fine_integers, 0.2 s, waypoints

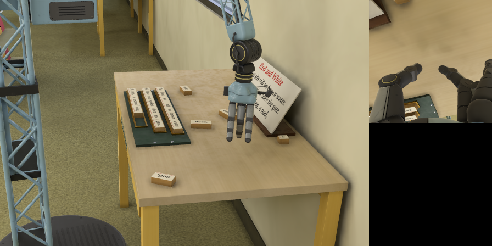R 631 -281 72, -2 -3 -100, -47 -88 4, 40, tips 0 -33 176, 30 124 157, 0 31 178, -30 122 159. Base. Camera -131 -1735 754, 33 87 -38, 94 -35 2
63084,-28120,7226,30147,-7565,-252,3998,0,-3277,17604,3034,12437,15708,0,3051,17824,-3034,12213,15933,0,0,0

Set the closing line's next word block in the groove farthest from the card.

67655,-28956,6817,28415,-12335,-304,3969,0,-3304,17601,3034,12367,15778,0,3081,17857,-3034,12492,15667,3,0,6
